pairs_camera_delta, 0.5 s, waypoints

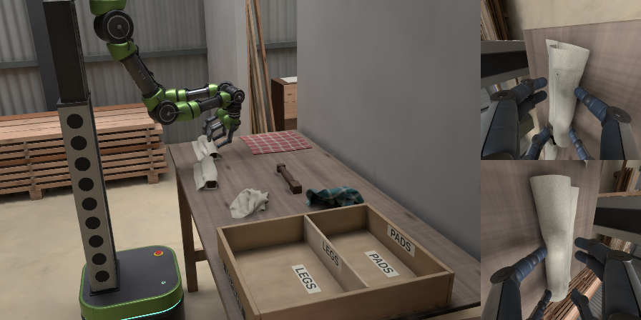R -118 -85 2050, -63 75 18, -73 -50 -47, 42, tips 0 -30 146, 12 29 147, -12 29 147. L -146 -123 2157, -59 80 3, 76 55 34, 41, tips 0 30 146, 12 -29 147, -12 -29 147. Base. Camera 685, -4 -94 -35

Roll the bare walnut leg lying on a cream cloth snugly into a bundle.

R: position x=-1 y=-12 z=-15 rotation rx=+3.3 ry=+5.8 rz=-11.9 grip=+1 thumb thumb_x=+0 thumb_y=+0 thumb_z=+0 index index_x=+0 index_y=+0 index_z=+0 middle middle_x=+0 middle_y=+0 middle_z=+0 | L: position x=-6 y=-15 z=-5 rotation rx=+4.0 ry=+3.1 rz=-12.9 grip=+1 thumb thumb_x=+0 thumb_y=+0 thumb_z=+0 index index_x=+0 index_y=+0 index_z=+0 middle middle_x=+0 middle_y=-1 middle_z=+0 | base forward=+0 left=+0 turn_left=+0.0
